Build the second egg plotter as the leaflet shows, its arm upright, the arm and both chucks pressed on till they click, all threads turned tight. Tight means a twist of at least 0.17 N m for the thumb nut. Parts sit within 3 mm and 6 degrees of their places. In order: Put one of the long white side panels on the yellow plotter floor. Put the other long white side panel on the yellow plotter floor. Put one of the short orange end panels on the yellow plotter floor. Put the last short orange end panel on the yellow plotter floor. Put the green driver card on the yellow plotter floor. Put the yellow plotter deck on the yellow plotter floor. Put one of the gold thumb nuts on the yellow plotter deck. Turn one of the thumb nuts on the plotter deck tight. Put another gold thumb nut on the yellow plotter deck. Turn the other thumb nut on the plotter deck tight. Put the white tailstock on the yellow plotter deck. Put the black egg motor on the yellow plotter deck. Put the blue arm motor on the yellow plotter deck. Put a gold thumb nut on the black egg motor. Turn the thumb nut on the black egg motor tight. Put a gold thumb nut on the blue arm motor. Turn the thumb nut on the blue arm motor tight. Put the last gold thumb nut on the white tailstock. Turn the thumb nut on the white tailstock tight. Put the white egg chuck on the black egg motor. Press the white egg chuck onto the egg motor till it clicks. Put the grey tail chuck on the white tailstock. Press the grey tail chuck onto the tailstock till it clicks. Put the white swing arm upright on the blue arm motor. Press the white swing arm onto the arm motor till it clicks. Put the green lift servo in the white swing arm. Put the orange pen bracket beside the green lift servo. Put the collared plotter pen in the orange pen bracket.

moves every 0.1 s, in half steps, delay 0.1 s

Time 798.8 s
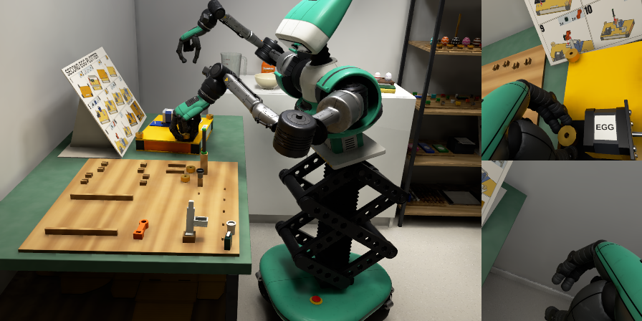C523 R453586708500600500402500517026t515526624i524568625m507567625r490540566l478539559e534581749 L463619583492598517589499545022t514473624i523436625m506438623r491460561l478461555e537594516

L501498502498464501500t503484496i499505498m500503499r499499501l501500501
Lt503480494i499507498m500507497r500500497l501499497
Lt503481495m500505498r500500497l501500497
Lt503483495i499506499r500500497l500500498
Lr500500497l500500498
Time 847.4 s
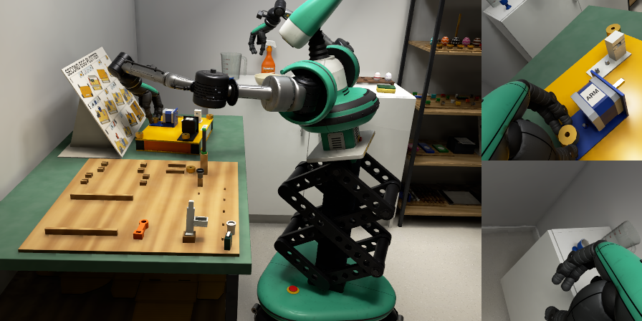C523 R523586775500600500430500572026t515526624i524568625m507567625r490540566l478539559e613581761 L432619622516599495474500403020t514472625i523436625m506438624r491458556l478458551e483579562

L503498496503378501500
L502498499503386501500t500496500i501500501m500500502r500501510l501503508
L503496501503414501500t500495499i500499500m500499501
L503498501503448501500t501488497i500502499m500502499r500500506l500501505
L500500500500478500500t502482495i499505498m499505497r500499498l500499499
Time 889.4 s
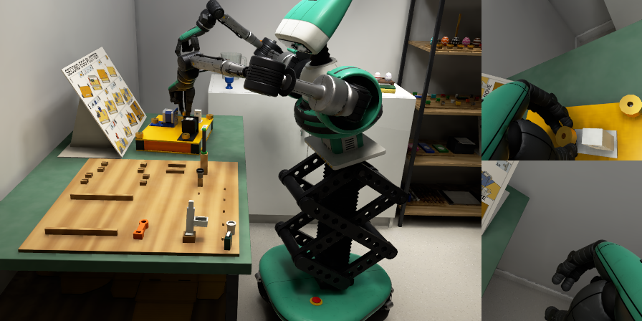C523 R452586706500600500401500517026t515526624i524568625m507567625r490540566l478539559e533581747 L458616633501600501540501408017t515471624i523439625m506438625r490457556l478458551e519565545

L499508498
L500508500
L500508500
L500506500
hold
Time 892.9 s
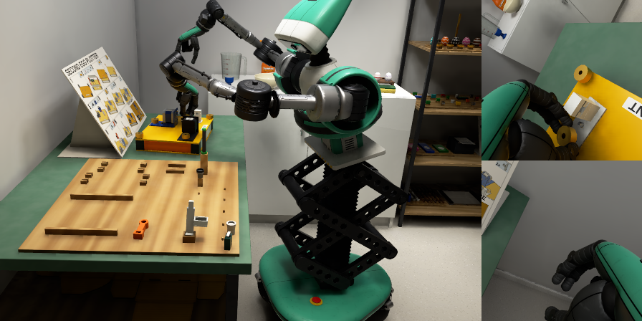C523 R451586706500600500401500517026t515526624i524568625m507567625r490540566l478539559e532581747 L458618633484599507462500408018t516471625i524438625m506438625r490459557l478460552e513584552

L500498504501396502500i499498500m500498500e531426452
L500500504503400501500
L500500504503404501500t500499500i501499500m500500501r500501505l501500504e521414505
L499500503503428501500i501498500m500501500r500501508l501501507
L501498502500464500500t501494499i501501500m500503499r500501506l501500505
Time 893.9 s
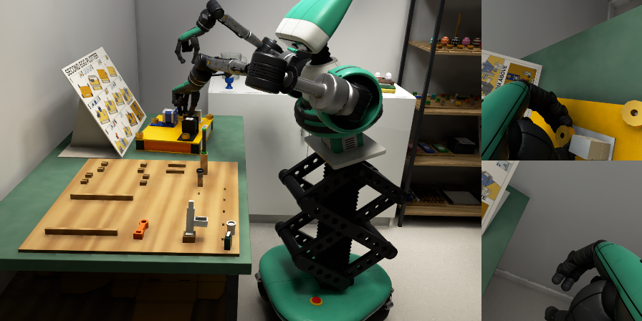C523 R452586705500600500401500517026t515526624i524568625m507567625r490540566l478539559e533580747 L458619633486599490560500420017t515470624i523437624m506437624r491460562l479461556e520563544

L501498502498564501500t500491497i500503499m500504498r499500497l500500498e487564484
L502498499500588500500t500489497m500505498r499500497l500499498e479598491
L502498499500600500500t500487496i499504499l500499498
L501498497499606498500t500485496m500506498r500499498l500499498
L502498499500614500500t500486496i499505499
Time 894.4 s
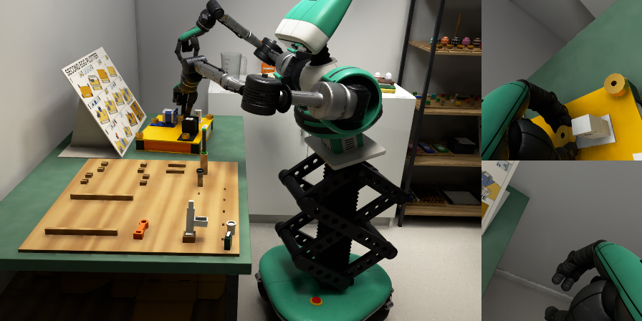C523 R451586705500600500401500517026t515526624i524568625m507567625r490540566l478539559e533581747 L458619633482598498511500401017t516470624i524437624m506437625r490460558l479460553e517578543

L502498499502604499500t499489497
L502498504502528499500t500497499i500502499m500502499e493502524
L503498505499444498500t500501500i500499500m500499500r500501501l500500501
L502498504498396501500t500501500i500498500m500498500
L502498504500390500500m500498500e531436438
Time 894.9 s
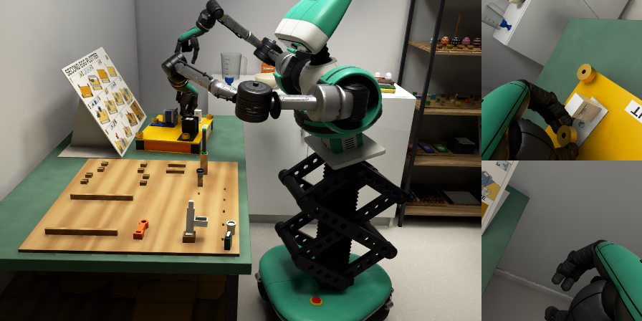C523 R451586706500600500401500517026t515526624i524568625m507567625r490540566l478539559e533580747 L458618633483598505470500405019t516471624i524437625m507438624r490459557l478459552e514583550

L503498505503394501500i500499500
L500498504503398501500
L500500504501416502500t499500500i500500501m500499501r500500508l501502507e515430510
L501498502501450502500t500493499i500501500m500502500r500500507l501501506
Lt501486497i499504499m499505499r500499503l501500503
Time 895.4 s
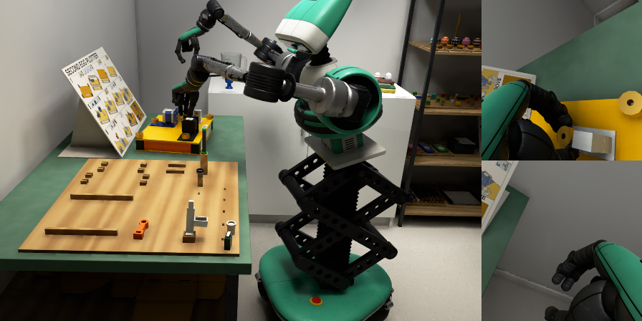C523 R452586706500600500401500517026t515526624i524568625m507567625r490540566l478539559e533581747 L458619633486599491554500416022t516473624i524435625m507436625r490460559l478460554e519567543

L500498500500496500500t502482495i499507498m499507497r500500497l501499498
Lr500500497
Lt501483495m500507497r500500497l500500498
Lr500500497l500500498
L498498501498504501500l500500498
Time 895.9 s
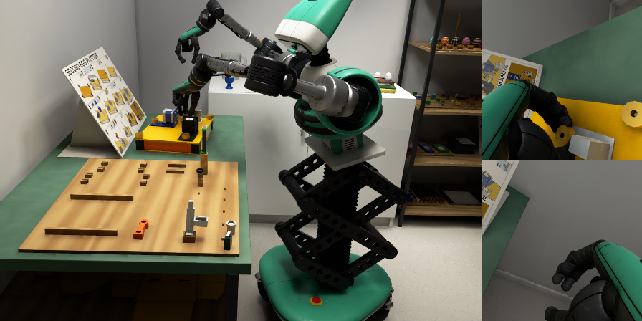C523 R452586705500600500401500517026t515526624i524568625m507567625r490540566l478539559e532581747 L458619633486599490561501421017t515470624i523438625m506437624r490460561l479460555e519565544

L498498501500534500500r500499497l500499498
L498498501500570500500l500499498
L498498501500594500500e478600498
L498498501500604500500t501484495m500505498r499499498l500499498
L499498498500610500500t500485496
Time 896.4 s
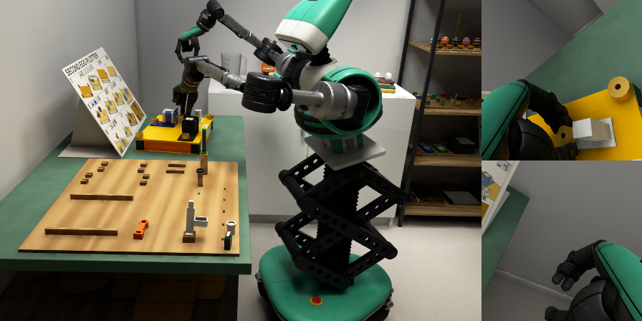C523 R452586705500600500401500517026t515526624i524568625m507567625r490540566l478539559e532581747 L458618633483598497518500402017t516470624i523438625m506439624r490459558l479459552e517575542

L500498500500618500500m500504499
L500498500502594499500t499491497i499504499m500503499r500499500
L500498504502514499500t500498500i500501500m500501500r500500501e498500513
L501498506500434500500t500501500i500499500m500499500l500500501
L503498505500394500500t500501500m500498500e529466421
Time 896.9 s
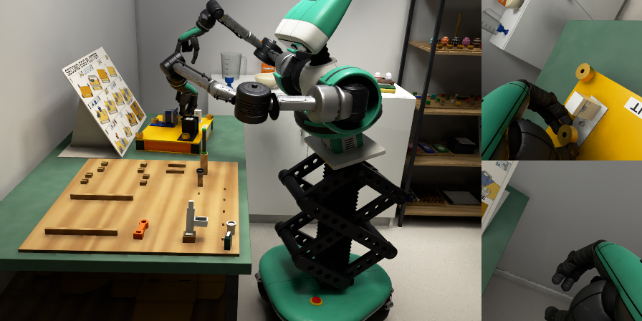C523 R451586706500600500401500517026t515526624i524568625m507567625r490540566l478539559e533581747 L457618633483598506465500406019t517471625i524437625m506439624r490458557l478458551e512585554

L502498504503390501500t500501500i500498500m500497500
L500498504503394501500
L500498504501398502500t499498500m500499501r500501502l501501502e517426493
L500498504501424502500t499496499r500502509l501503508
L501498502501460502500t500489497i500503499m500503499r500501507l501502506
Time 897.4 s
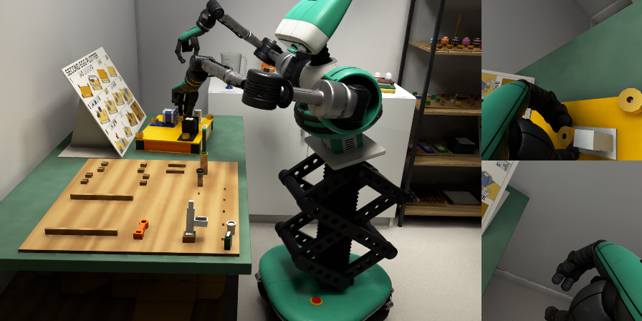C523 R452586706500600500401500517026t515526624i524568625m507567625r490540566l478539559e533581747 L457618633485598491552500415024t515474625i524435625m506435625r490459558l478459553e518573542

Lt502483495i499506498m500506497r500500502l501500502
Lt503480494i499507498m500507497r500500497l501499497
L499498503499502498500r500500497
L499498503499504498500t502483495r500500497l500500498
L499498503498528501500r500499497l500500498
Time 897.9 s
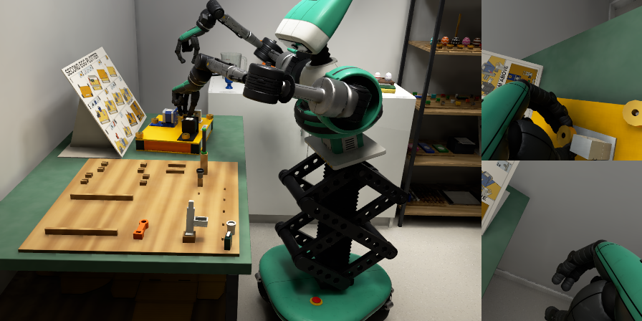C523 R452586705500600500401500517026t515526624i524568625m507567625r490540566l478539559e533581747 L458619633486599490560501420017t515470624i523438624m507438624r490460561l479460555e518569543

L500498500498562501500l500500498
L500498500500590500500r500499497l500499498
L500500500500606500500t501483495l500499498
L500500500500614500500
L500500500499618498500r500499498l500499498
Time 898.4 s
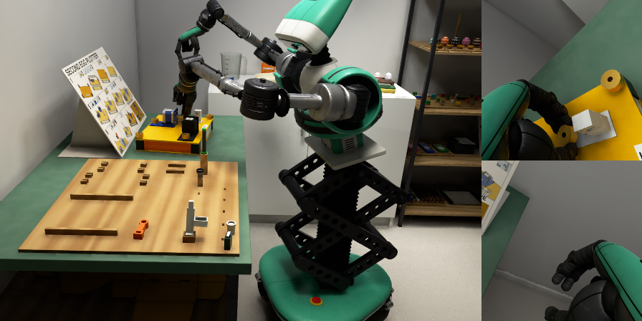C523 R452586705500600500401500517026t515526624i524568625m507567625r490540566l478539559e533581747 L458618633482598500501500400017t516470624i523438624m507438624r490459557l478459552e516580543

L501498502501600497500t500489497i500504499m499503499r500499499l500499499
L502498504502520499500t500497500i500502500m500501500r500500501l500500501
L503498505502438499500t500501500i499500500m500499500r500501501e515488447
L502498504500396500500t499501500i499498500m501498500l500501501
L502498504502392499500m500498500
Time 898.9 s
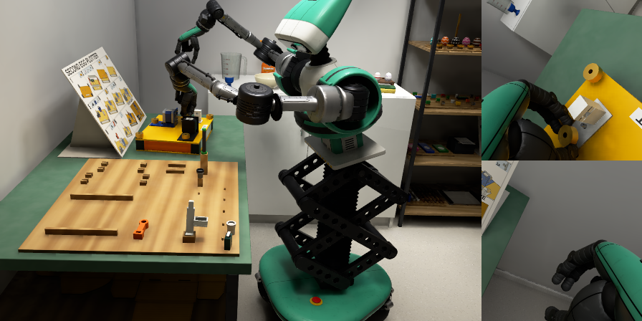C523 R452586705500600500401500517026t515526624i524568625m507567625r490540566l478539559e532581747 L458618633483598503482500402020t515472625i523437625m506437624r490459557l478459552e513585550

L500498504503394501500e522438465
L500500504503398501500i500501500
L500498504501420502500t500498500i501502501m500501501r500501509l501502507
L500500504501456502500
L498498501500484500500t500496499i500498500m500499500r500500507l501501506
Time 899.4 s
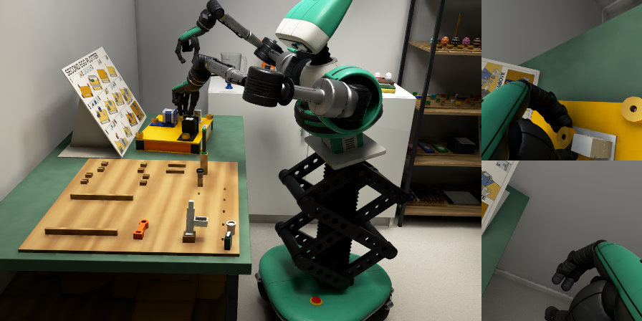C523 R452586706500600500401500517026t515526624i524568625m507567625r490540566l478539559e533580747 L458618633486598491558501419022t515473625i523436625m506436625r490460562l478461556e518571543

L499500498500498500500t501490498i500500499m500501499r500499501l500500501
L500498500500502500500t502484496i499502499m499504498r500500497l501499498
L500500500500504500500t502482495i499505499m499506498r500500497
L499498503500524500500t502483495r500500497l501499497
L501500502500558500500t502482495i500506499m500506498r500500497
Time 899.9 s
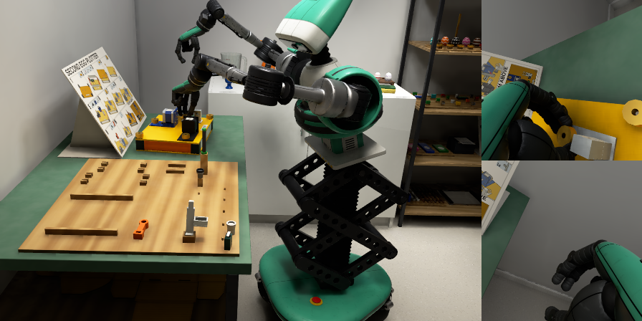C523 R452586705500600500401500517026t515526624i524568625m507567625r490540566l478539559e533581747 L458619633486598490559501419017t515470624i523437625m506438624r490460563l479460557e518571543

L500500500500588500500t501483495l500500498
L499500498500604500500r500500497l500500498
L500500500500612500500t500485495i499504498m500505498l500500498
L500500500500618500500t499488497i499503499m500504499r500499497l500499498
L500500500502606499500t499491498i499502499m500503499r500500498l500500499
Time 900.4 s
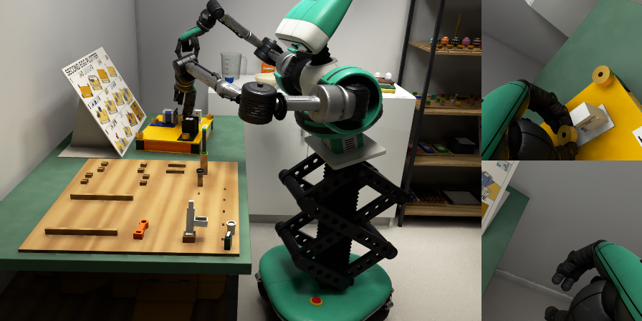C523 R452586705500600500401500517026t515526624i524568625m507567625r490540566l478539559e533581747 L458618633482598503483500401017t516469624i524438625m506438624r490460559l479460554e515583546

L502500504502530499500t500497499i500501500m500501499r500500501e493502524
L501500506499444498500t500501500i501500500m500500499l500501501
L502498504500396500500i500499500m500498500
L502498504503390501500t500501500i500498500m500497501e525456437
L501498506503394501500t501501500
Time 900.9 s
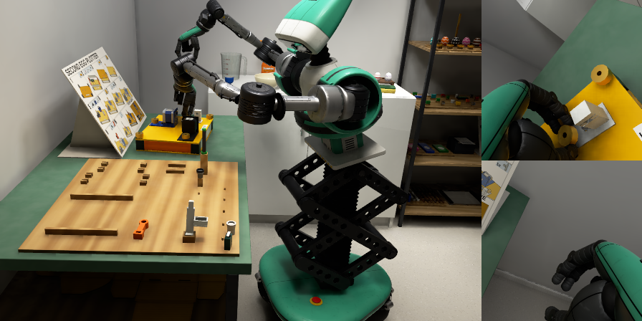C523 R452586705500600500401500517026t515526624i524568625m507567625r490540566l478539559e533581747 L457618633482598500499500400020t515472625i524436625m506437624r491460560l479460554e514584547

L501498506502398499500
L500498504501416502500t500497499i500499500r500500506l500500506
L500498500501452502500t500492498i499501500m500501500l500500505
L500500500500482500500t501486497i499504499m500504499r499499502l500500502
Lt502480494i499507498m500507497r500500497l501499497
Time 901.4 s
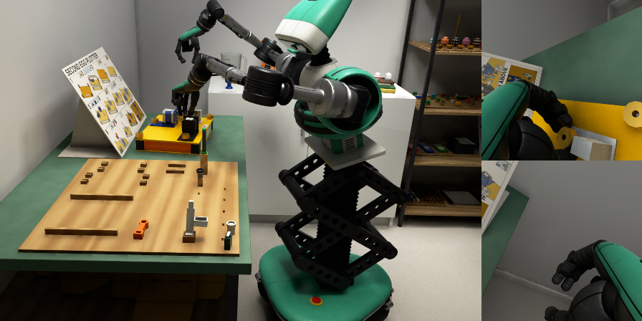C523 R452586706500600500401500517026t515526624i524568625m507567625r490540566l478539559e532581747 L458618633486599490560501420022t514472624i524435625m506436625r491460565l478461559e518571543

L499498503r500500497l501499497
Li499505499r500500497l501499498
Lt502483495m500504499r500500497l500500498
L499498503499504503500i499505499l500500498
L499498503500536500500r500500497l500500498
L499498503500572500500r500499497l500499498
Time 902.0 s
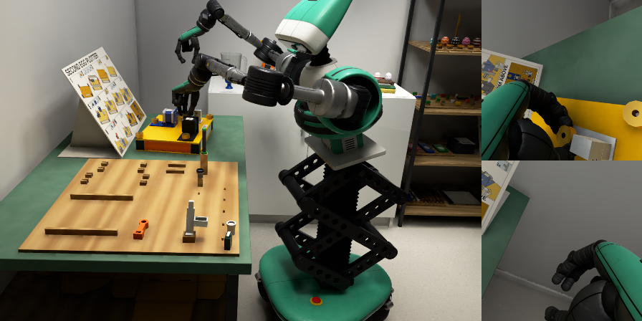C523 R452586705500600500401500517026t515526624i524568625m507567625r490540566l478539559e532581747 L458619633486599490560501420017t514470624i523437625m506439624r490460560l479460554e518571543

L498498501500596500500l500499498
L500498500500604500500
L500498500500608500500t501485496i500504499m500503499r499499499l500499499
L500498500502616499500t500486496m500502499
L501498502502594499500t500491497i500503499
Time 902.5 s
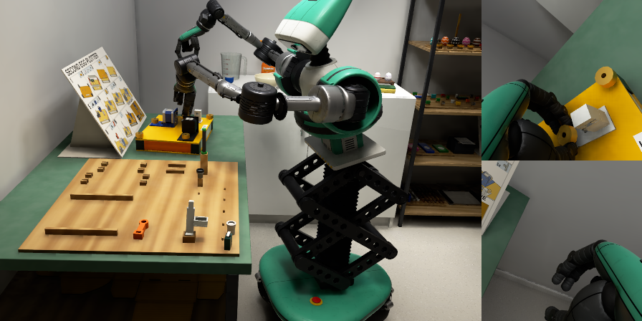C523 R452586705500600500401500517026t515526624i524568625m507567625r490540566l478539559e532581747 L458618633482598501490499401017t516469624i523437625m506439624r490459557l478458552e515584546

L500498504502512499500t499498500i499501500m500501500r501500500l500501500e498498513
L501498506500432500500t499501500i499500500m500499500
L503496505500394500500t499501500i499499500m500498500
L503498505503392501500t500501500i500498500m500497500e525454441
L501498506503394501500
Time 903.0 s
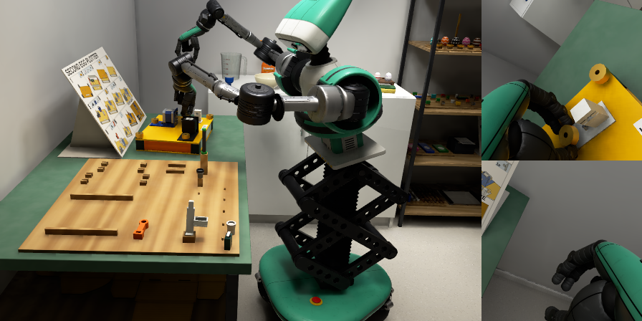C523 R452586705500600500401500517026t515526624i524568625m507567625r490540566l478539559e533581747 L457618633483598501493499400021t514473625i523436625m506438624r491458557l478459551e515584547

L500498504501396502500t501497499i501499500m500499501r499501505l501501504
L499498503501422502500t501496499m500499501r499501509l501502508
L501498502501460502500t501490498i500502500m500501500r499501507l501502507
Lt502484496i499505499m500504498r500500501l500500501
L501498502500500500500t503480494i499507498m500507497r500500497l501500497
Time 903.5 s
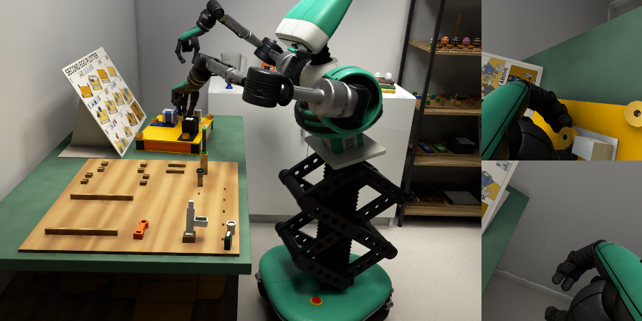C523 R452586706500600500401500517026t515526624i524568625m507567625r490540566l478539559e533580747 L457618633486598490560501420023t514473625i524435625m506436625r490460564l479461558e518572543

L499498503500504500500l501500497
L498496505500506500500t503482495i500505499r500500497l501499498
L500496504499532498500r500500497l500499498
L501498502497568499500l500500498
L501498502500596500500r500499497l500500498
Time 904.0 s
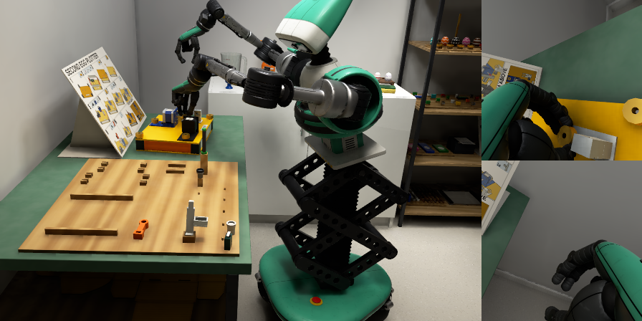C523 R452586705500600500401500517026t515526624i524568625m507567625r490540566l478539559e533580747 L458618633485599491554501416017t514470624i523438625m506439624r490460560l479460555e518573542

L501498502500606500500t502484495m500503499l500499498
L501498502500610500500t501486496i499504499m500502500
L500498500500616500500t501487497i499503499r500499498l500499499
L501498502502592499500t500492498i499502499m500501500r500499499
L502498504502512499500t500498500i500501500r500500501e498500508
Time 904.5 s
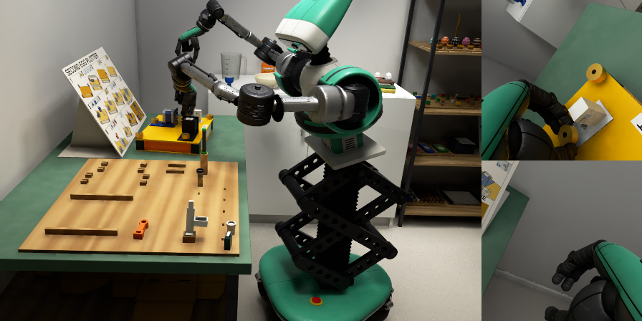C523 R452586705500600500401500517026t515526624i524568625m507567625r490540566l478539559e533580747 L457618633482598505470499405017t515469624i523437625m506439624r490459557l479459552e513586551

L503498505500434500500t499501500i501500500m500499500r500501501l500501501
L504498503500396500500t499501500i500499500m500498500
L502498504502390499500t500501500i500498500m500497500e525454441
L501498506503392501500
L500498504503396501500t501497499i500500501m500499501r500501504l501501504
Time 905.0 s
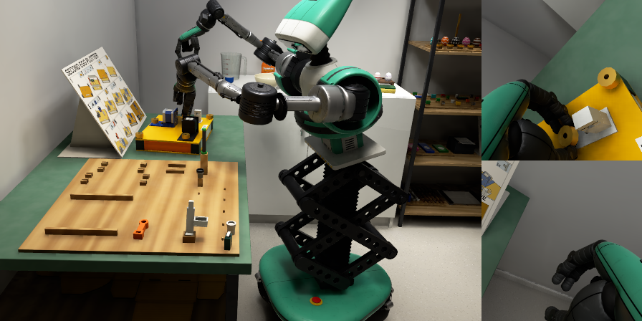C523 R452586705500600500401500517026t515526624i524568625m507567625r490540566l478539559e533581747 L457618633482598497511499401021t514473625i524436625m506437624r490459558l478460552e516582544

L499498503503424501500t501495499i500501500m500499501r500501508l501501507
L499498503500460500500t502487497i499504499m500503499r500500506l501501505
Lt503481495i499506498m500506498r499499500l500499500
L501498502500500500500t503479494i499506498m500507497r500500497l501500497
L499498503500504500500r500500497l501500497
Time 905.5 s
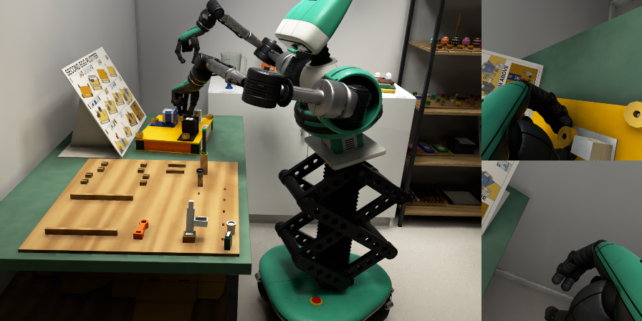C523 R452586705500600500401500517026t515526624i524568625m507567625r490540566l478539559e532581747 L458619633486599490561500421019t513472624i523438625m506438624r490460564l479461558e518572543

L499498503500506500500i499505498r500500497l501499498
L499498503500532500500t504482495l500500498
L501498502500568500500t504483495i500504499m499504499r500500497l500500498
L501498502500594500500r500499497l500500498
L501498502500606500500t502484495m500503499l500499498
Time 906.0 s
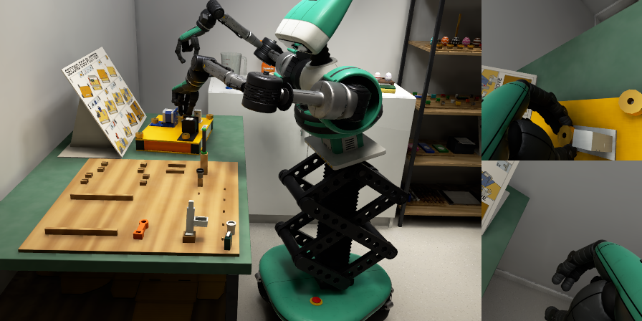C523 R452586705500600500401500517026t515526624i524568625m507567625r490540566l478539559e532581747 L458618633484598493542500409017t514470624i523438624m506439624r490460559l479460554e517576542

L501498502499610498500t501485496
L501498502499616498500t500486496m500502499r499499499l500499499
L503498501502592499500t500491498i499503499m500502499r500499499
L504498503502512499500t500498500i500501500m500501500r500500501e498500508
L503498505500434500500t500501500i500499500m500499500r500501501l500501501
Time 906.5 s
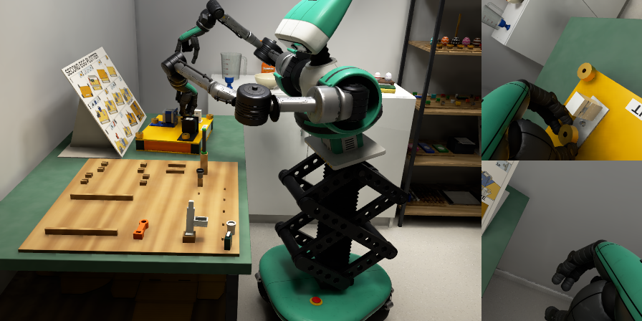C523 R451586706500600500401500517026t515526624i524568625m507567625r490540566l478539559e533581747 L457618633484598508456500410017t516470624i524437625m506439624r490458557l478459552e512587555

L503498505500396500500t500501500i500498500m500498500
L502498504502390499500t501501499i500498500m500497500e525456441
L500498504503392501500i500498500m500498500
L500498504503396501500t500498499i500499500m500499501r500500504l501501504
L500498504503424501500t500497500m500499501r500501508l501501507
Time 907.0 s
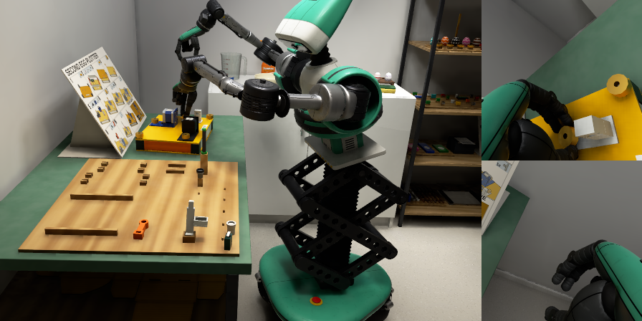C523 R452586705500600500401500517026t515526624i524568625m507567625r490540566l478539559e533581747 L457618633483598494529500404023t515473624i524435625m506436624r490459558l478460553e517579543

L499498503501460502500t501491499i499502500m500501500r500500507l501500505
Lt501486497i499505499m500504498r500499501l500499501
Lt502481494i499507498m500507497r500500497l501500497
Lr500500497l501500497
Lt502482495i500505499r500500497
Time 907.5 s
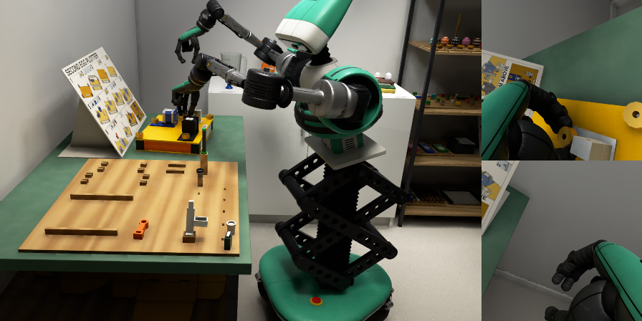C523 R452586705500600500401500517026t515526624i524568625m507567625r490540566l478539559e533581747 L458618633485598490561501420018t515471624i523438624m506438624r490459563l479460557e518573543

Lt502483495m500506498r500500497l500500498
L498498501500512500500l500500498
L498498501499546498500r500499497l500500498
L498500501499580498500t501483495i499503499l500499498e493542499
L500500500500600500500r500499498
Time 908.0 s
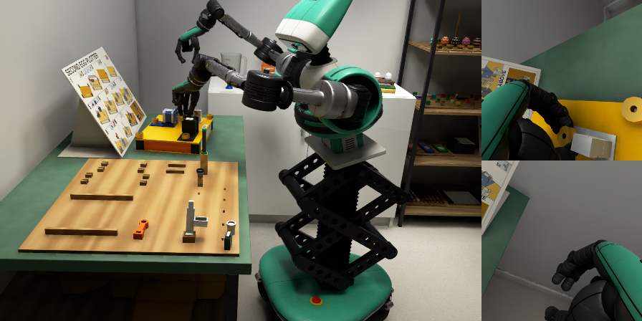C523 R452586705500600500401500517026t515526624i524568625m507567625r490540566l478539559e533581747 L458618633485598491551500414017t516470624i524439624m506438624r490460559l479461554e517575542

L499500498502608499500m499505498r500499498
L497500499502614499500
L497500499502618499500t499485495m500505498l500499499
L499500503502566499500t499493498i500503499m500502499
L500500504500476500500t499501500i500501500m501500500r500500501l500500501
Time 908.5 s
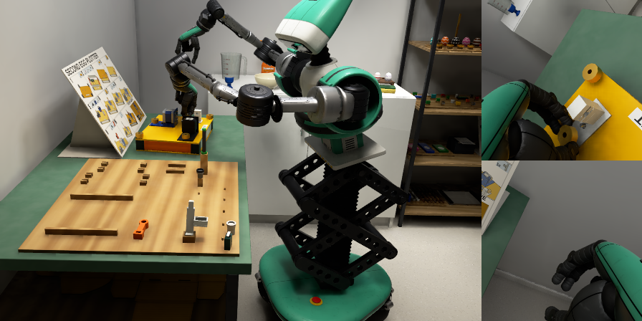C523 R452585705500600500401500517026t515526624i524568625m507567625r490540566l478539559e533581747 L457618632483598507463500407017t517469624i523437625m506438624r490458556l479459552e513586553

L500498504500412500500t499501500i500499500m500499500l500501501e522484430
L500498504502390499500t499501500i499498500m500498500
L500498504502392499500m500498500
L501500506503394501500
L500498504501404502500t499499500i501501501m500501501r500502509l501501507e512436496
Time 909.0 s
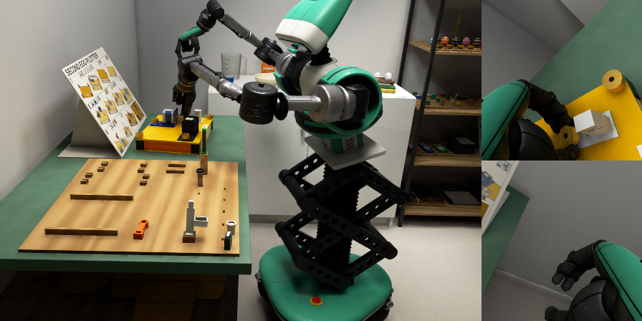C523 R452586705500600500401500517026t515526624i524568625m507567625r490540566l478539559e533581747 L457618633483598496519500402022t516473624i523436625m506437624r490458557l478460552e516581543

L500498504501438502500t500495499i501499500m500499500r500502508
L501496502500474500500t500489498i500502500m500502500r499501505l501500504
L500500500t501483495i499504498m500504498r499499498l500499498
Lt502481495i499506498m500506498r500500497l501500497
L498498501500504500500t502481494m500505498r500500497l500500498
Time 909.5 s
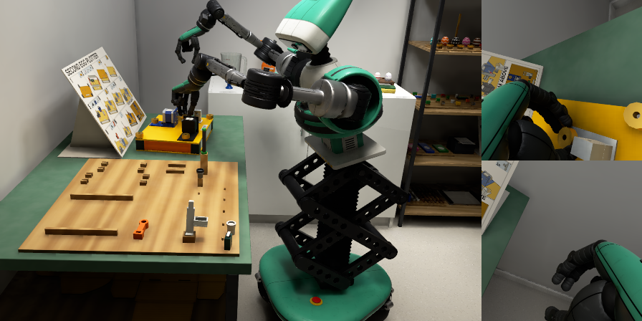C523 R452586705500600500401500517026t515526624i524568625m507567625r490540566l478539559e533581747 L458618633486599490560501420019t514472624i523437625m506438624r490460564l479460558e518573543

L498498501500514500500t502483495r500500497l500500498
L498498501500546500500i499505499l500500498
L500498500500580500500r500499497l501499498
L500500500500600500500r500499497l501499498
L500500500500608500500l500499498
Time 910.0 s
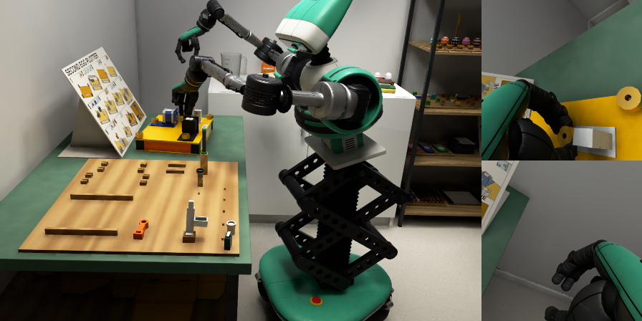C523 R452586705500600500401500517026t515526624i524568625m507567625r490540566l478539559e533581747 L458618633484598494536500407017t515470624i523438624m506439624r490460560l479460554e517578542

L500500500500612500500t500484495r500499498l500500498
L499500498500616500500l500500499
L500498500502564499500t500493498i500503499m500502499
L500498504502476499500t500501500i500501500m500501500r500501501l500500501
L500498504500410500500t499501500i500499500m500499500e520484431
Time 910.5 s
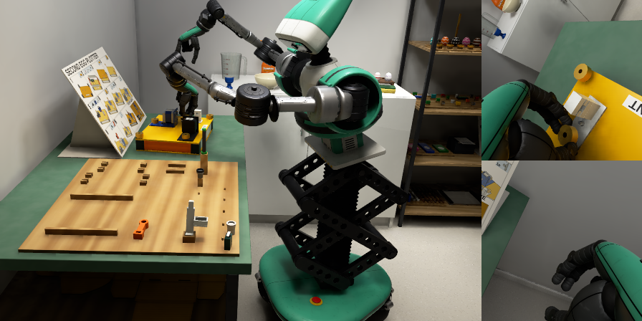C523 R452586706500600500401500517026t515526624i524568625m507567625r490540566l478539559e533581747 L457618633484598508454500411017t516470624i523437625m507438624r490458557l479459552e512587555

L502498504500390500500t499501500i500498500m500497500
L502498504502392499500
L501498506503394501500t501500500i500499500e516438475
L500498504503404501500t501499500i500501501m500501502r500500508l501502507
L499498503501438502500t501496499i500499500m500498501
